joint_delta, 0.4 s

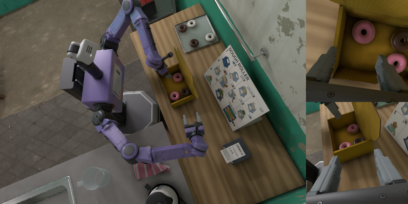R joints 111 49 66 61 132 110 -126, 574 -241 208, -15 87 -47, 99 17 0, 60. L joints 136 28 63 117 83 89 75, 437 77 130, 26 10 -96, 39 -92 1, 71. Torso joints 636. Base. Camera 588 -538 1410, -18 30 -94, 98 2 -18

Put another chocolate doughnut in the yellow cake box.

R500500500500500499500500 L617715378649414527421500 B500500500
